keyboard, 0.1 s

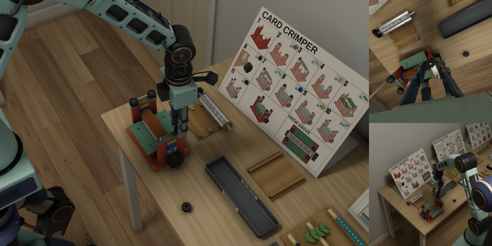R -9 959 754, 0 100 0, 38 0 -92, 33. Base. Camera 1104, 0 78 62, 100 -1 0

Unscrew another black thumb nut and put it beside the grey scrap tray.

> f1 e13
